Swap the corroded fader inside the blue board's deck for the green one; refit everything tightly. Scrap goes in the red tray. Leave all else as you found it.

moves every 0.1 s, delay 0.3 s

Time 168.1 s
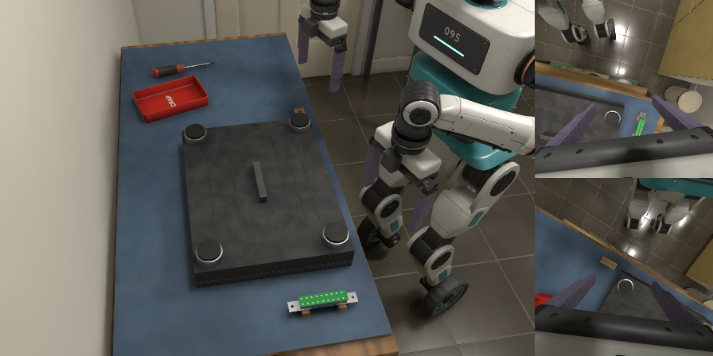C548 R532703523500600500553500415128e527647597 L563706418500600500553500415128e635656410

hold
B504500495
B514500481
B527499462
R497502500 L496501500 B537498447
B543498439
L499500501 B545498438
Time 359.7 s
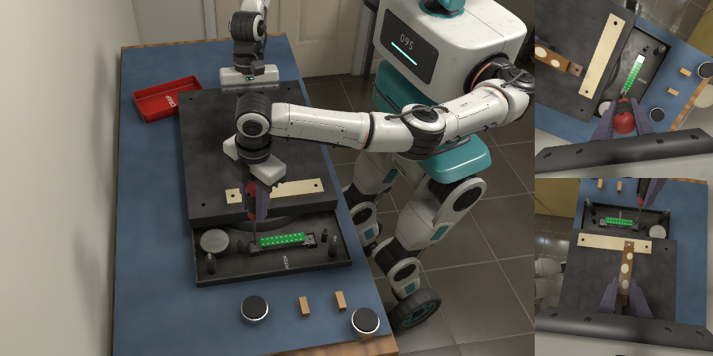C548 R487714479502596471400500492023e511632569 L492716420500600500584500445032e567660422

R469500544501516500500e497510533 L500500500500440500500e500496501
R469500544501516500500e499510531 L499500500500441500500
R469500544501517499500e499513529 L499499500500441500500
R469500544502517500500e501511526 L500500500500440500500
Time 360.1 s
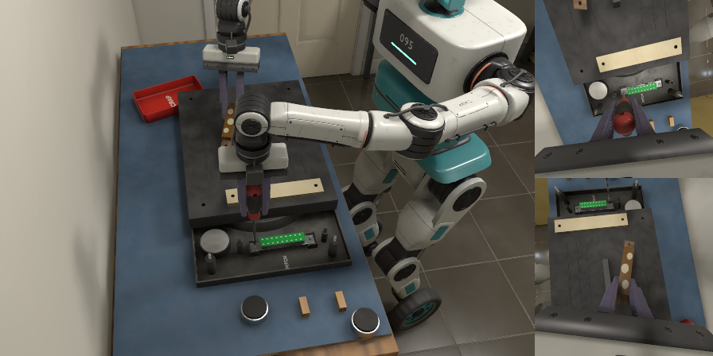C548 R474714498495596472401500516023e509637586 L492716421500600500595500532032e566659423

R470501544502516500500e501512524 L500500499500440501500
R470500544501516500500e501512522 L500500499500441501500
R469500545501516500500 L500500500500441500500
R469500544501516500500 L500500500500440500500
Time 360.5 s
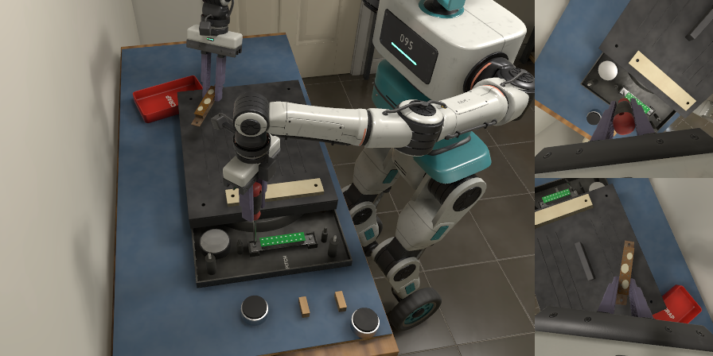C548 R460714518489596476409500540023e509642598 L492715420500600500535500594032e566658424

R470501544501516499500 L500500500500440500500
R470502544501517500500e500511511 L500499499500440500500
R470507543501518500500 L500499499500441500500
R474520538501520499500 L501500500500441500500
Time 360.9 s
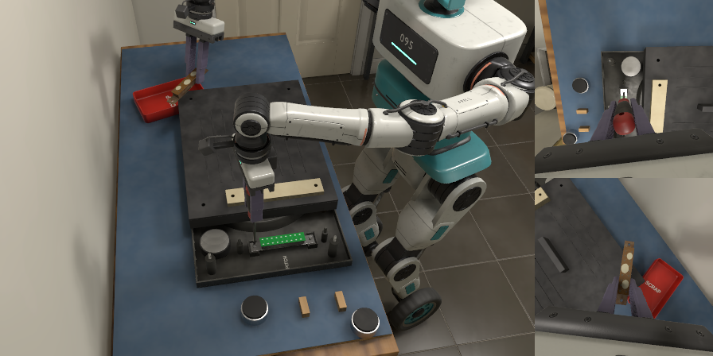C548 R447714537485597480421501561023e510646605 L492716420500600500449500586032e566658423

R480532530501520499500 L501500500500440500500
R488536518501517500500e496518503 L500500499500440500500
R495534508501513500500e496517502 L500500500500444500500
R499521502501507500500 L501504500500465500500
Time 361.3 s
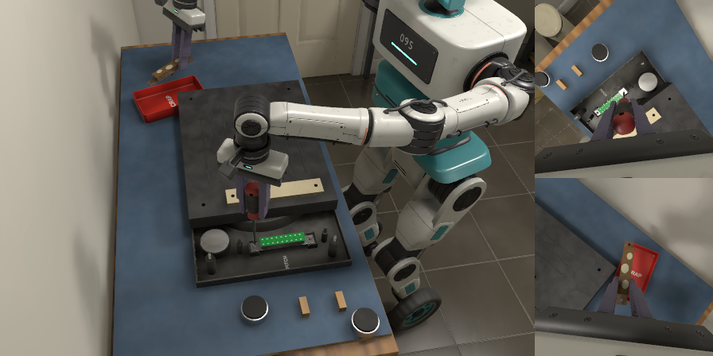C548 R435720555482597486441501581023e509651607 L492716420500600500401500514032e567657423

R500508500500503501500 L501507500500492500500
L501506500501523500500
R500500500500500500500 L500504500500547500500
L499504500500558499500
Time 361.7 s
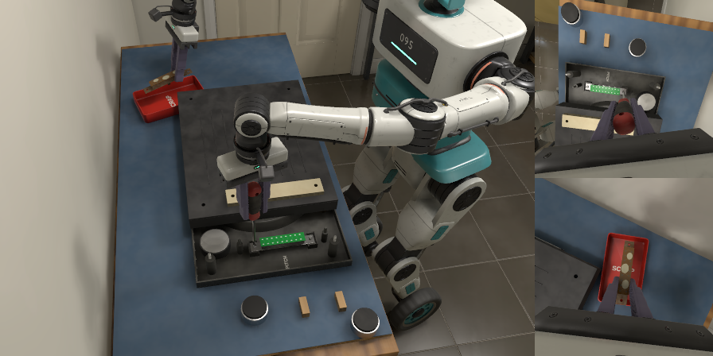C548 R433732558480597490455500589023e508656607 L492717420500600500412500453032e567657423

L499503500500560499500
L500503500500561500500
L500503500500561500500
L500503500500561500500
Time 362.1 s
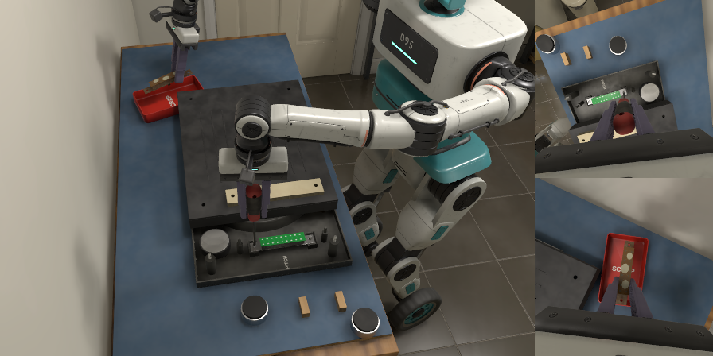C548 R433732558480597490456500590023e508656607 L492717420500600500402500518032e566658424

L500503500500560500500
L500503500500560500500
L500503500500561499500
L500503500500561499500
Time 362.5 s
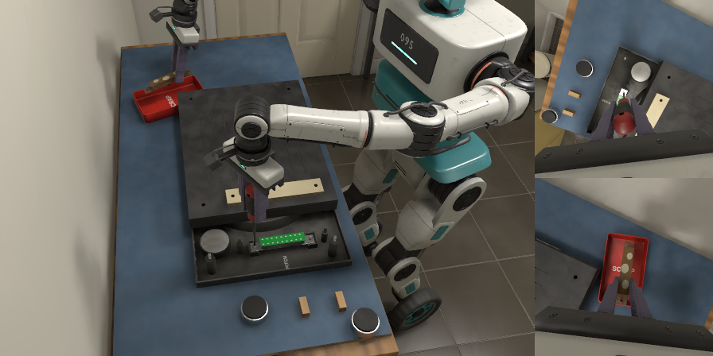C548 R433732558480597490456500590023e508656607 L492717420500600500453500588032e567659423

L501503500500560500500
L501503500500560500500
L501503500500561500500
L501503500500561500500
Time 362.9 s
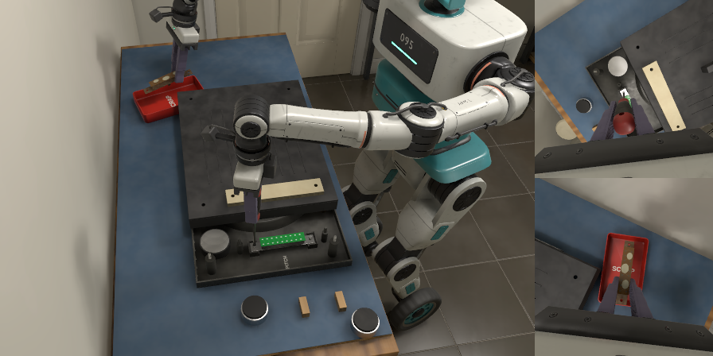C548 R433732558480597490456500590023e508656607 L492717421500600500539500592032e566659423

L501503499500561500500
L500503499500561499500
L500503499500560499500
L500503500499560500500
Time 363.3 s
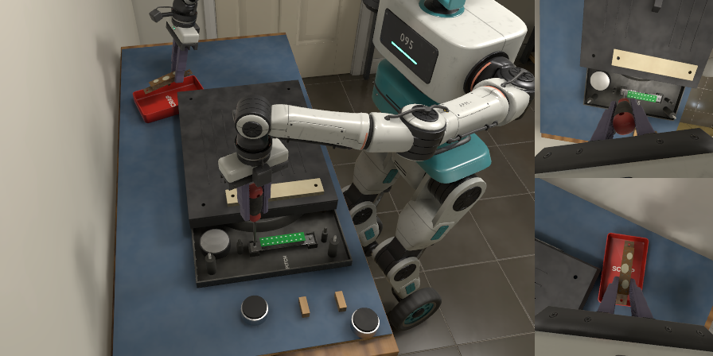C548 R433732558480597490456500590023e508656607 L492717421499600500596501528032e567660422

L501503499500561500500
L500503499500561500500
L500502499500556500500
L500499500499536500500
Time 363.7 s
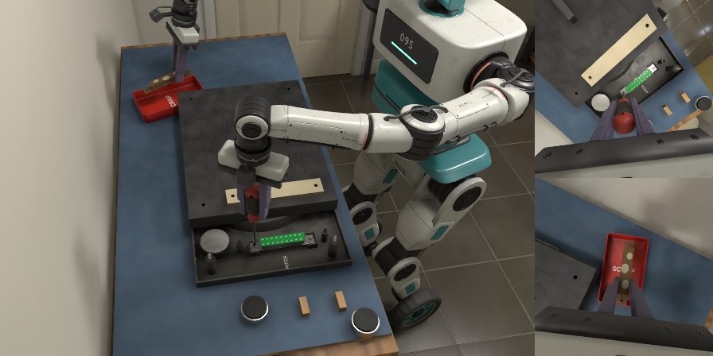C548 R433732558480597490456500590023e508656607 L492717421500600500582500443032e567660422

L500496500500510500500
L500495500500478500500
L500497501500453500500
L500499501500443500500
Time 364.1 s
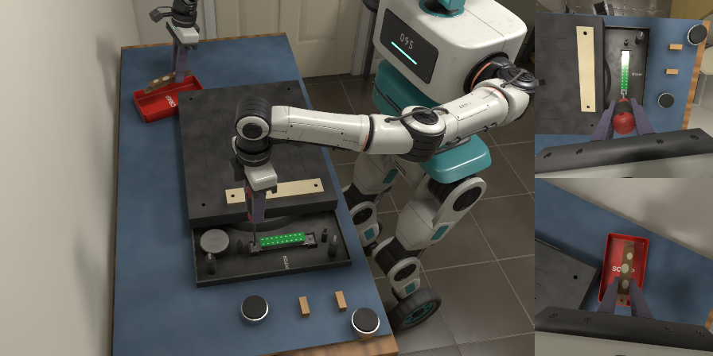C548 R433732558480597490456500590023e508656607 L492717420500600500531500405032e567660422

L500500500500441500500
L500500500500440500500
L499500500500440500500e501497502
L499499500500441500500
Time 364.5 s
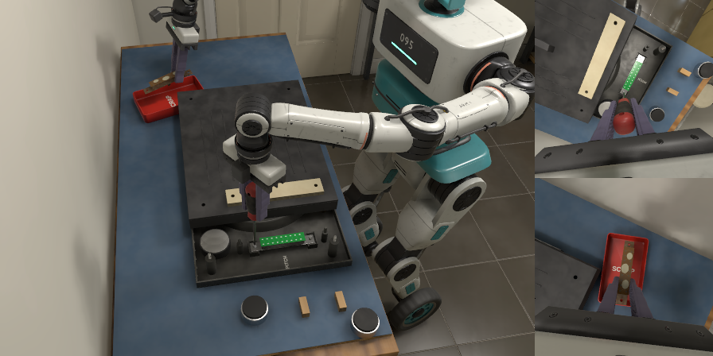C548 R433732558480597490456500590023e508656607 L492716420500600500584500446032e567660422

L499499500500441500500
L500500500500440501500
L500500500500440501500
L500499500501441500500
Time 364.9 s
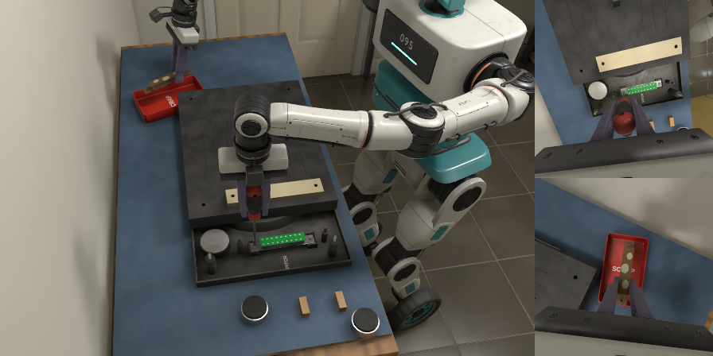C548 R433732558480597490456500590023e508656607 L492716420500600500595500531032e566659424

L500499500501440500500
L499500500500440500500
L500500499499441500500
L500500499500441500500
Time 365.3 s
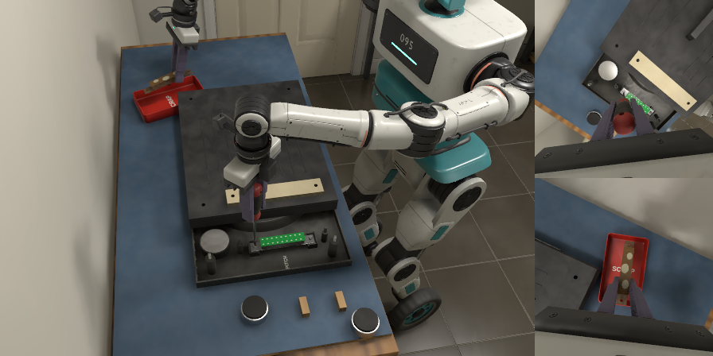C548 R433732558480597490456500590023e508656607 L492716420500600501535499594032e566659423

L500500500500440500500
L500500500500440500500
L500499500500440500500
L501499499500440500500e501495500
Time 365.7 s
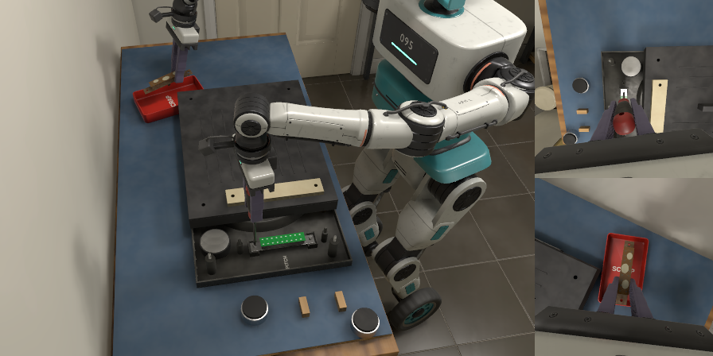C548 R433732558480597490456500590023e508656607 L492716420500600500449500586032e566658423

L501500499500441500500
L501500500500441500500
L500500500500444500500
L500503500500465500500
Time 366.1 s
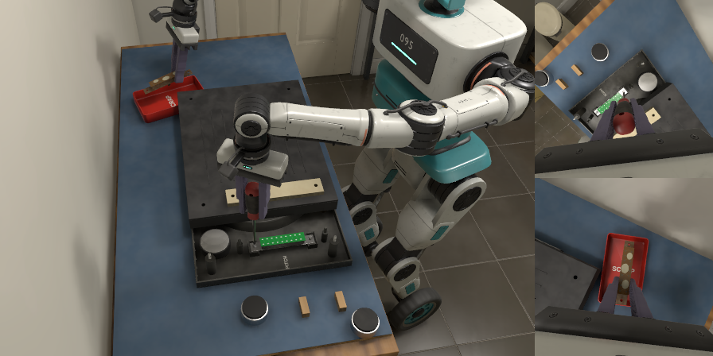C548 R433732558480597490456500590023e508656607 L492716420500600500401500514032e567657423

L500507500500488500500
L501506500500498500500
hold
hold
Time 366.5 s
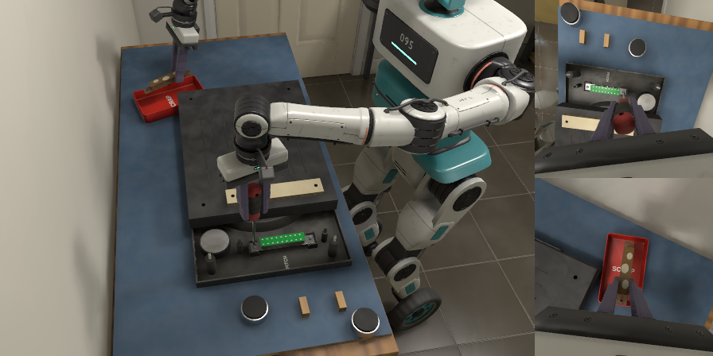C548 R433732558480597490456500590023e508656607 L492717420500600500412500452032e567657423

hold
R500513499 L500503500500525500500
R501524498500499500500 L499503500500550500500
R501526498 L499503500500560499500
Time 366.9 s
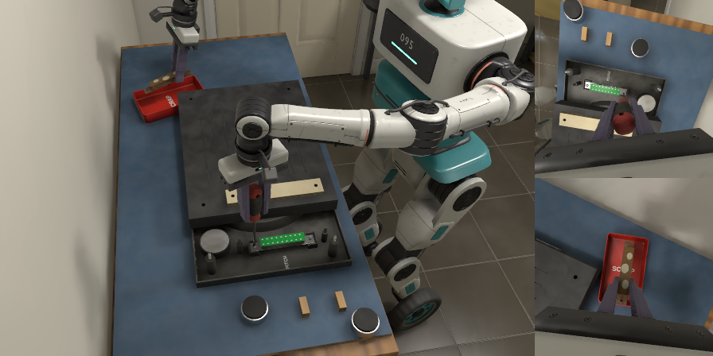C548 R433732558480597490456500590023e508656607 L492717420500600500413500451032e567657423

R500521499 L499503500500561499500
R500519499 L500503500500561500500
R500517499 L500503500500561500500
R500511500 L500503500500561500500
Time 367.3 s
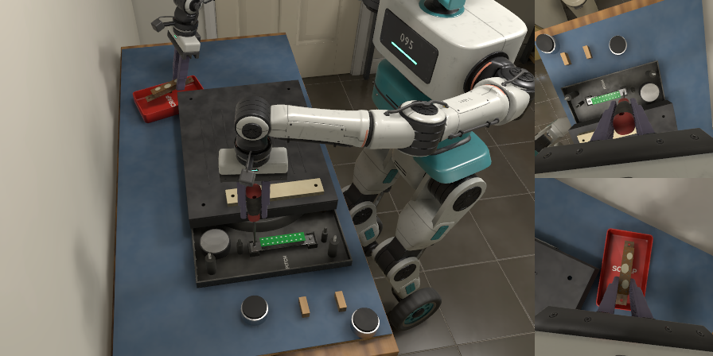C548 R433741557480597490455500589023e507660607 L492717420500600500402500518032e566658424

R499505500500500500521 L500503500500560500500
L500503500500560500500
L500503500500561500500
L500503500500561500500
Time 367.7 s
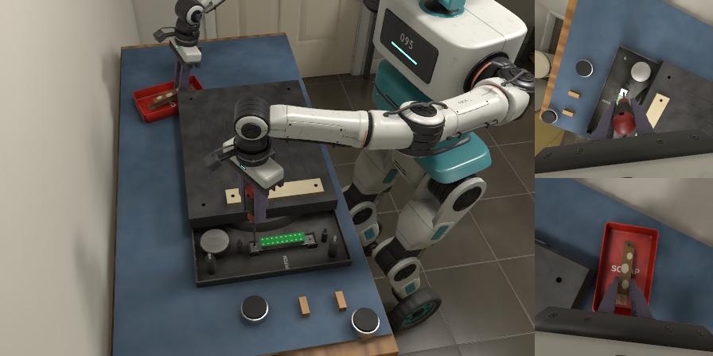C548 R433747557480597490455500589023e506662606 L492717420500600500452500588032e566659423

L501503500500561500500
L501503500500561500500
L501503500500561500500
L500503500500561500500
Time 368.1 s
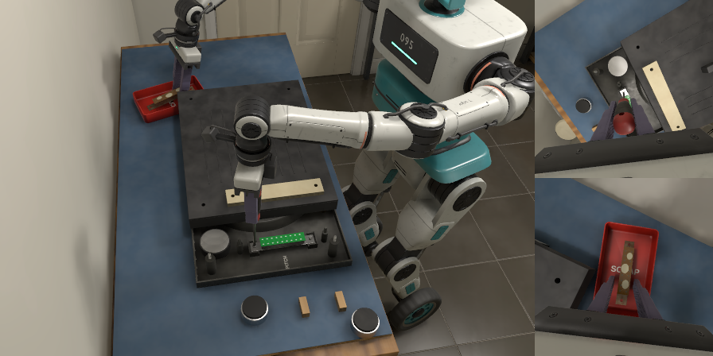C548 R433747557480597490455500589044e506662606 L492717420500600500538500592032e567659423

L500503500500561500500
L500503500499561500500
L500503500499560500500
L500503499500560500500
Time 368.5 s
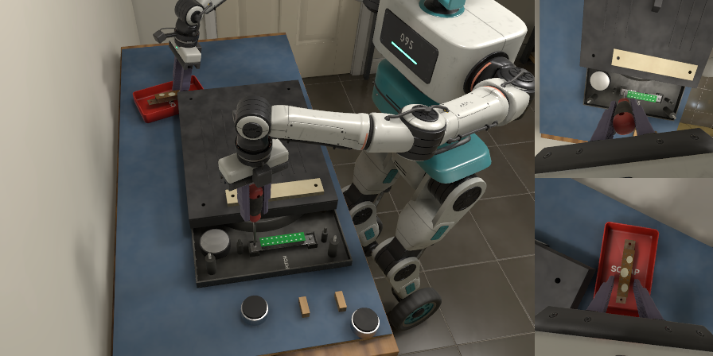C548 R433747557480597490455500589044e506662606 L492717420500600500596500528032e567660422

L500503499500561500500
L500503499500561500500
L500502499500557500500
R500501500 L500499500500536500500
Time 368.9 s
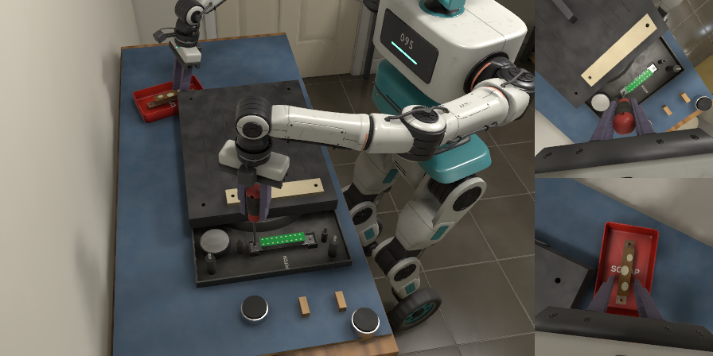C548 R433747557480597490455500589044e506662606 L492717420500600500582500443032e567660422

L500496500500510500500
L500495500500478500500
L500497501500454500500
L499499501500443499500
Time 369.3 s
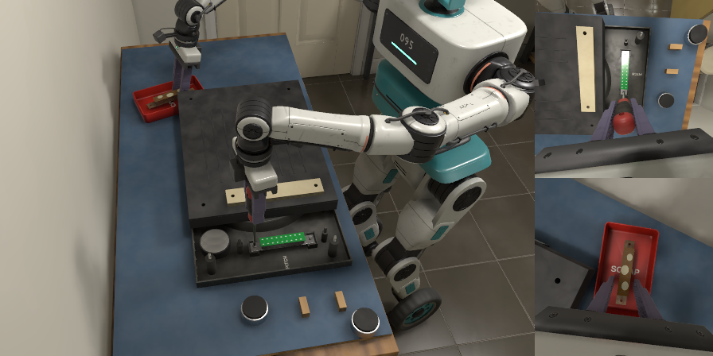C548 R433747557480597490455500589044e506662606 L492717420500600500532500405032e567660422

L499500501500441500500
L500500501500440500500
L500499499500440500500
L500499500500440500500e500495502
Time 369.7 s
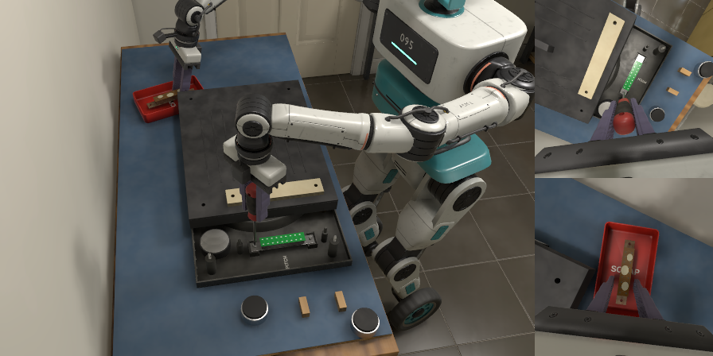C548 R433747557480597490455500589044e506662606 L492716420500600500584500446032e567660423

L499500500500441500500
L499499500500441500500
L500500500500440500500
L500500500500440500500
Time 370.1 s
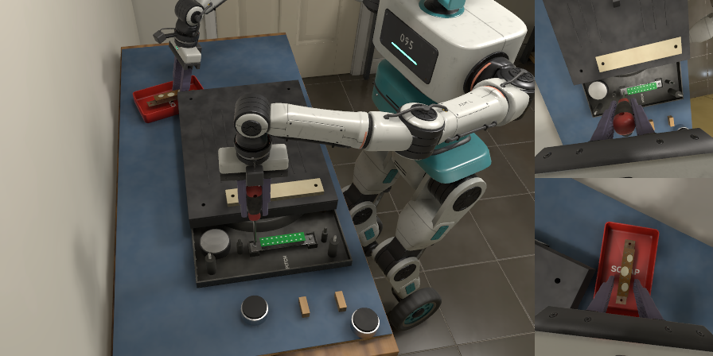C548 R433747557480597490455500589044e506662606 L492716420500600500595500532032e566659423

L499500500500440501500
L499500500500441501500
L500500499500441500500
L500499499500440500500
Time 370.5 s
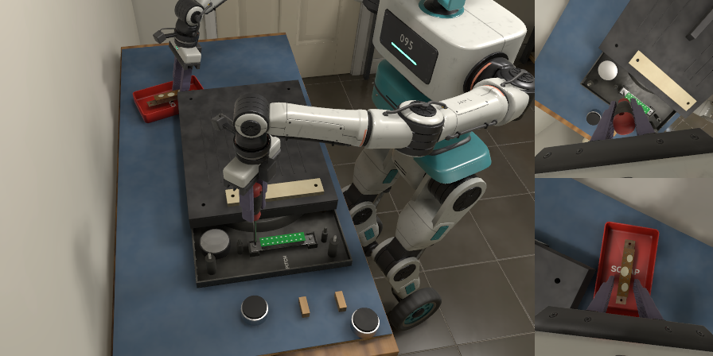C548 R433747557480597490455500589044e506662606 L492716420500600500535500594032e566658424

L500499500500440500500
L500500500500440500500
L501500499500440500500
L501500499500441500500
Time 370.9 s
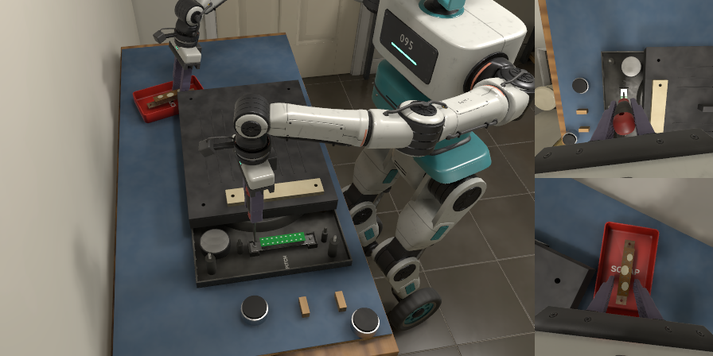C548 R433747557480597490455500589044e506662606 L492716420500600500449500586032e566658424

L500499500500441500500
L500499500500440500500
L501500500500444500500
L501504500500465500500
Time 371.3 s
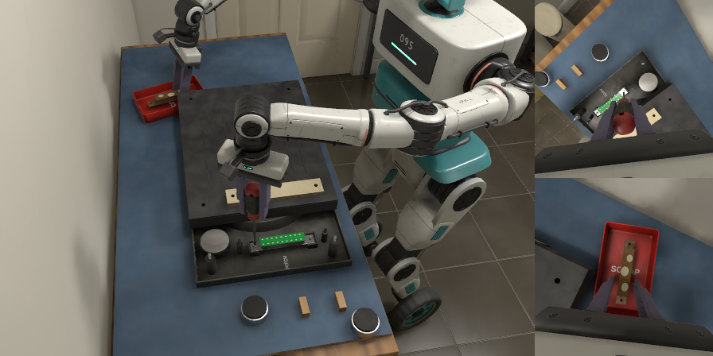C548 R433747557480597490455500589044e506662606 L492716420500600500401500514032e567658423

L500507500501492500500
L500506500500523500500
L500504500500547500500
L499503500500558500500
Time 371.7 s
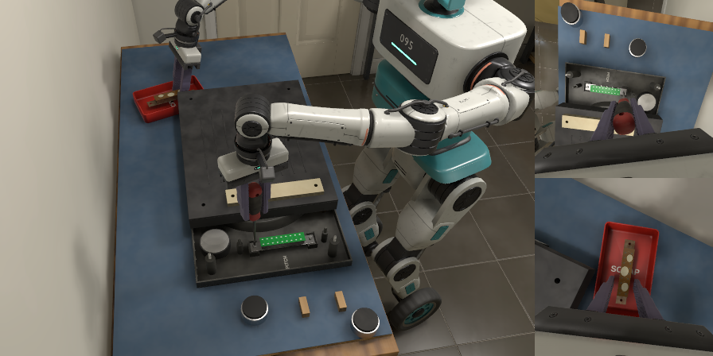C548 R433747557480597490455500589044e506662606 L492717420500600500412500453032e567658423

L499503500500560499500
L500503501500560500500
L500503501500561500500
L500503500500561500500
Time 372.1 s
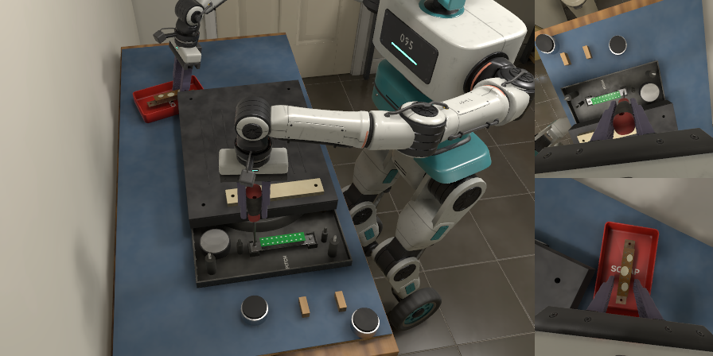C548 R433747557480597490455500589044e506662606 L492717420500600500402500518032e566659423

L500503500500561500500
L500503500500561500500
L500503500500560500500
L500503500500560499500
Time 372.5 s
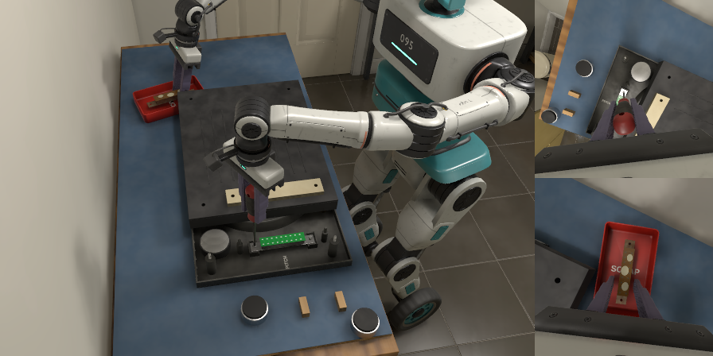C548 R433747557480597490455500589044e506662606 L492717420500600500452500588032e567659423

L500503500500561500500
L501503500500561500500
L501503500500561500500
L501503500500560500500
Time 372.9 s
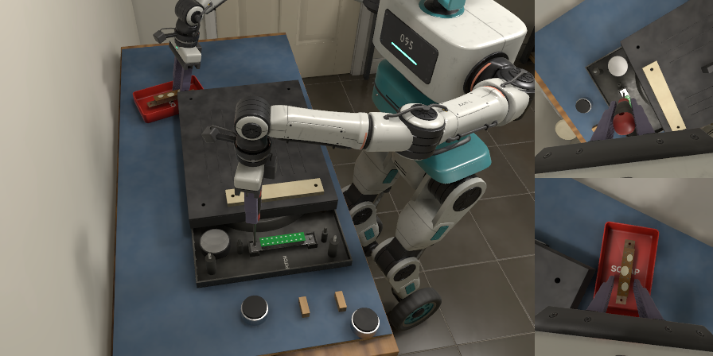C548 R433747557480597490455500589044e506662606 L492717420500600500538500592032e566660423

L500503500500560500500
L500503500500561500500
L500503500499561500500
L500503500499561500500
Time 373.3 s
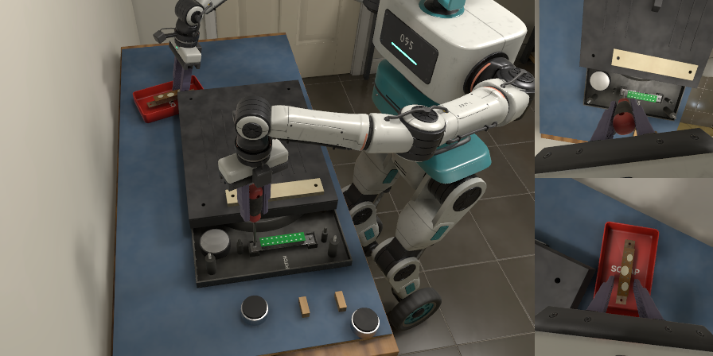C548 R433747557480597490455500589044e506662606 L492717421499600500596501528032e567660422

L500503499500561500500
L500503499500560499500
L500503499500556500500
L500503500500536500500
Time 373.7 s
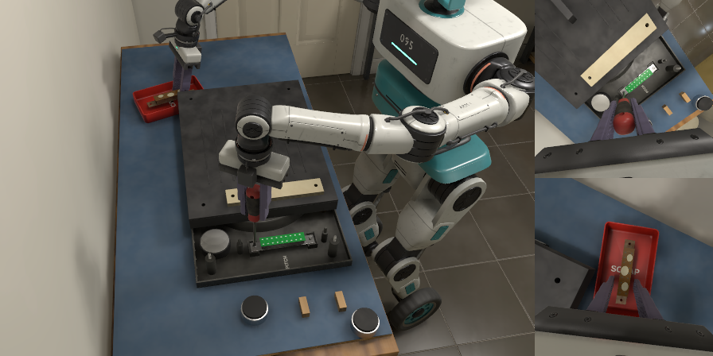C548 R433747557480597490455500589044e506662606 L492717420500600500582500442032e567661422

L500503500500514500500
hold
hold
R500483500 L500499500
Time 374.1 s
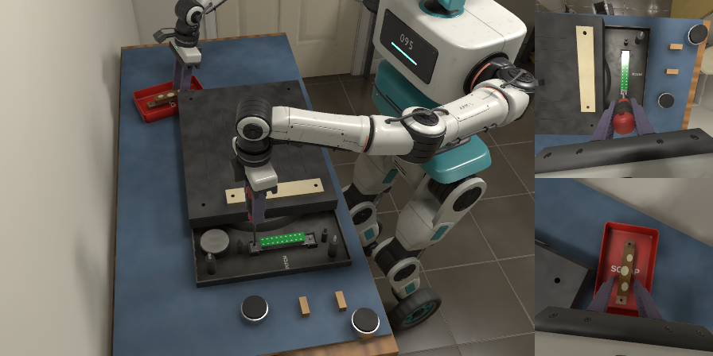C548 R433747557480597490455500589044e506662606 L492717420500600500531500405032e567661422

R500465500500499500500 L500495500500497500500
R500452499499492502500e507481507 L500495500500476500500
R501447498498484503500 L500497501500453500500
R503445494497479504500 L500499501500443500500e499495501
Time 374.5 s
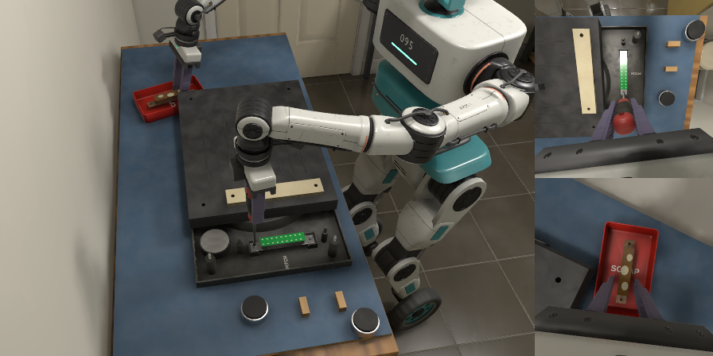C548 R433742557480597490455500589044e507660607 L492717420500600500531500405032e567661422

R507448489496476504488 L500500500500441500500
R518458478495474504500 L499500500500440500500
R529471466495473504500 L499500500500440500500
R535485459495475504500 L499499501500440500500
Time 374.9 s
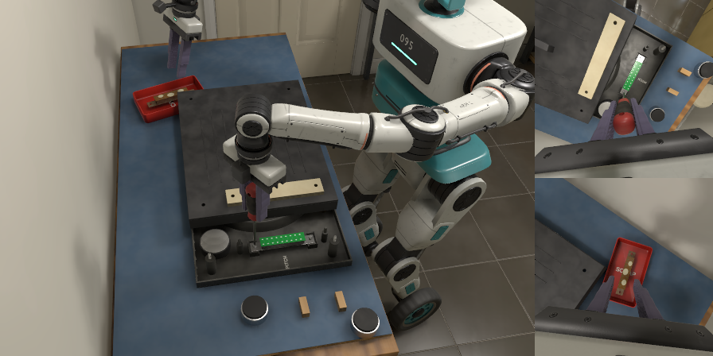C548 R434719555478596481434500575044e511653612 L492716420500600500584500445032e567659422

R538494456494477503500 L500499500500440501500
R539498456493479502500e502502504 L500500500500441501500
R539498455491480502500e501503503 L500500500501441500500
R539497455487482502500e501507505 L499500500501440500500
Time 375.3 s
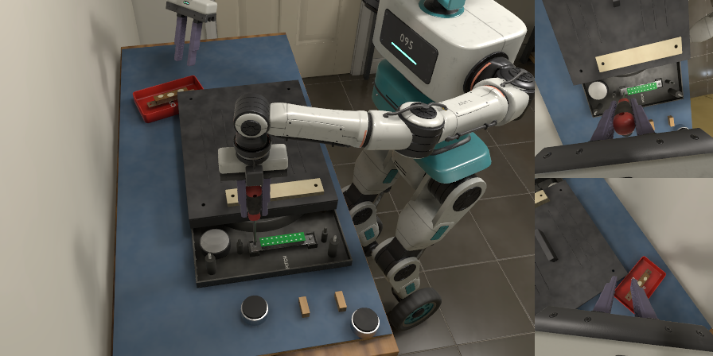C548 R447708540482592466411499545032e513653615 L492716421500600500595500532032e567659423

R540497455484483502500e502511508 L499500499500440500500
R540495454480485502500e503515511 L500500500499441500500
R539494454476487502500e503518511 L500499500500441500500
R536493456474489501500e503521511 L500500499500440500500
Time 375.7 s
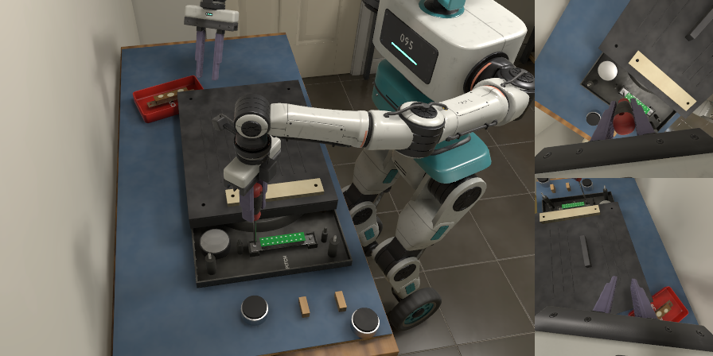C548 R464707521491585448402500517032e513655617 L492716420500600500535500594032e566659423

R534492459473491499500 L500500499500440500500
R532492462473492498500 L500500500500440500500
R531492465473493498500 L500500500500441500500
R530492466473494497500 L500500499500442500500
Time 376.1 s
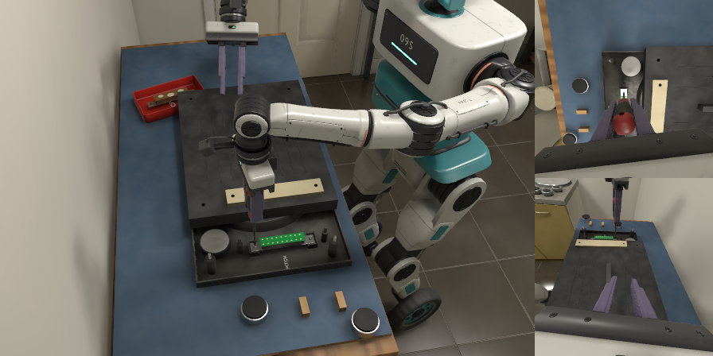C548 R480704501501562422400500498032e514664621 L492716420500600500449500586032e566658424

R528492468475494497500 L500499499500442500500
R524493473478495497500 L501499500500442500500
R519494479482496497500 L501500500500444500500
R511497488489498498500 L501503500500463500500
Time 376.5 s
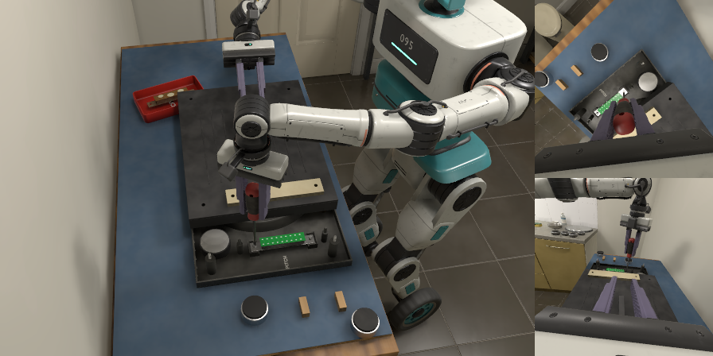C548 R494701486512528405401500488032e513679620 L492716420500600500401500516032e567658423

R504499496495499500500 L500507500500488500500
L500506500500520500500
R500500500500500500500 L500504500500545500500
R500501499 L499503500500557500500
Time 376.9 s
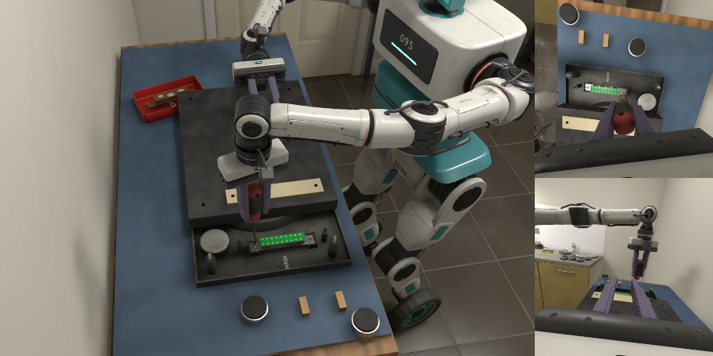C548 R501699479517506402401500483032e513691616 L492717420500600500412500453032e567658423

L499503500500560499500
L500503500500561499500
L500503500500561500500
L500503500500561500500
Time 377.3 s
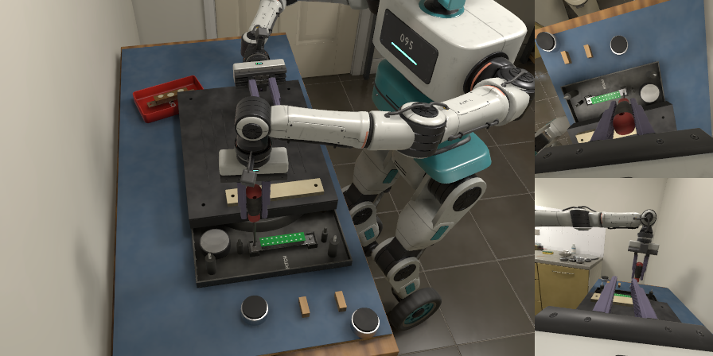C548 R501699478517506402401500483032e513692616 L492717420500600500401500515032e566659423

L500503500500560500500
L500503501500560500500
L500503500500561500500
L500503500500561500500
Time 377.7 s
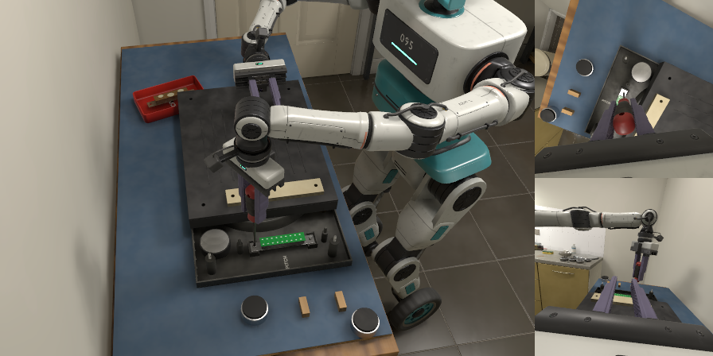C548 R501699478517506402401500483032e513692616 L492717420500600500450500587032e567660423

L501503500500561500500
L501503500500560500500
L501503500500560499500
L500503500499561499500
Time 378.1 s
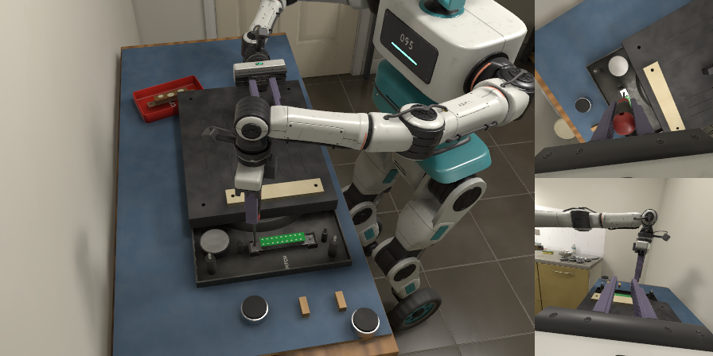C548 R501699478517506402401500483032e513692616 L492717420500600500537500593032e567660422

L501503500499561500500
L501503499500561500500
L500503499500561500500
L500503499500560499500
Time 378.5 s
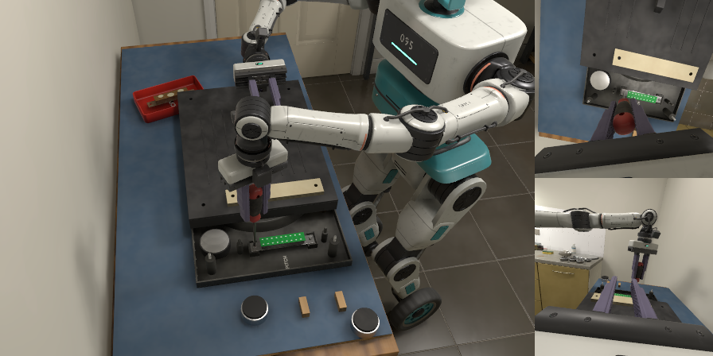C548 R501699479517506402401500483032e513692616 L492717421500600500595500530032e567660422

L500503500499560500500
L500503500499561500500
L500502499500558500500
L500499499500538500500
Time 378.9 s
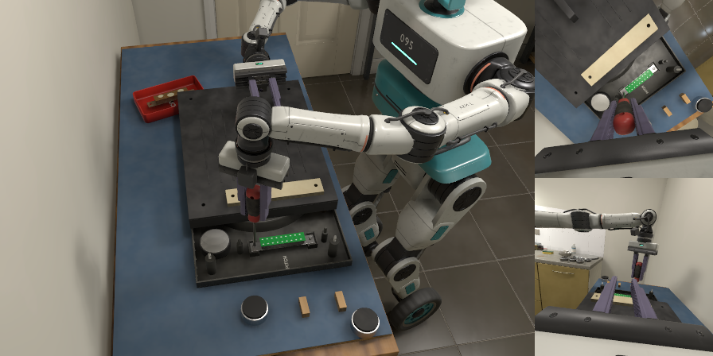C548 R501699478517506402401500483032e513692616 L492717420500600500583500445032e567661422

L500496500500513500500
L500495500500481500500
L500497501500455500500e498494502
L500499501500443500500
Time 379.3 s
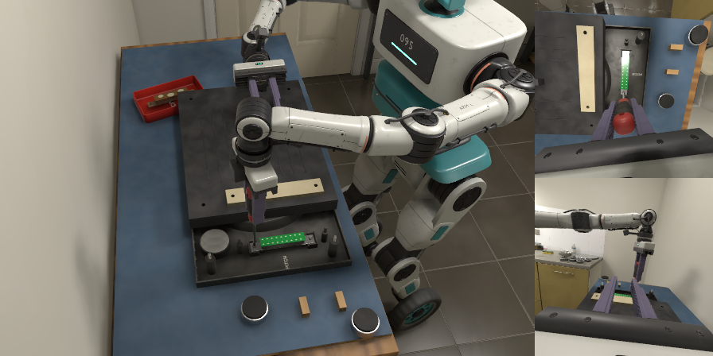C548 R501699478517506402401500483032e513692616 L492717420500600500531500405032e567661422

L499499501500441500500
L499499500500441500500
L500500500500440500500
L500500500500440500500
